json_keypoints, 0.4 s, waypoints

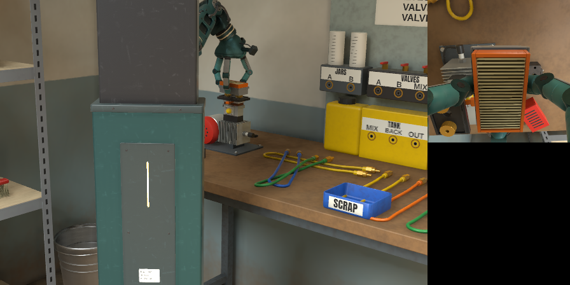R 451 -173 218, 0 0 -100, -30 95 0, 46, tips 0 -32 152, 29 17 152, -25 15 151. Base. Camera -1410 -170 505, 97 2 -24, 3 -100 1
{"arm": {"points": [451.2, -172.6, 337.8, 461.3, -204.5, 217.9, 441.4, -141.3, 217.7], "thumb": [0.0, -31.8, 152.0], "index": [28.8, 16.6, 152.0], "middle": [-25.3, 14.6, 150.9]}, "base": [0.0, 0.0, 0.000]}

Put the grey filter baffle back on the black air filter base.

{"arm": {"points": [540.2, -174.9, 346.8, 549.5, -198.6, 226.7, 531.4, -150.6, 226.8], "thumb": [0.0, -24.1, 149.7], "index": [17.0, 9.8, 148.0], "middle": [-18.6, 10.9, 148.7]}}
